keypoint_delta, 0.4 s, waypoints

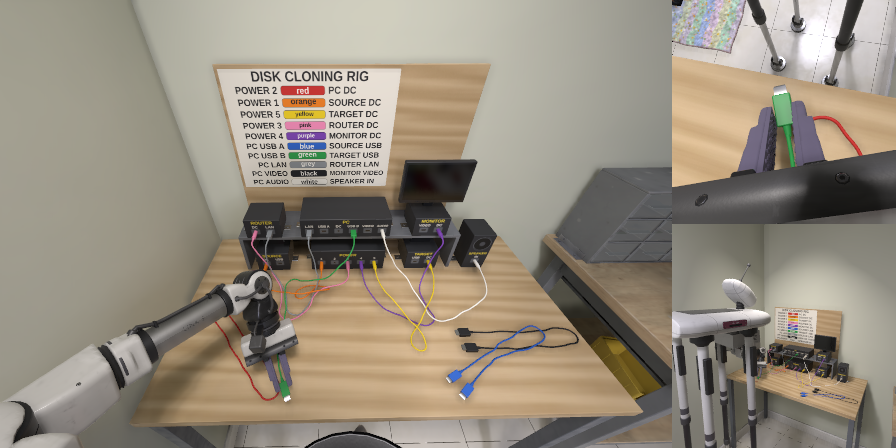R -118 614 223, 28 79 -55, -90 1 -43, 16. Base. Camera 670, 0 61 79, 100 0 0

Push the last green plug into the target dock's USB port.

R562383501516515556557515556 B500500500
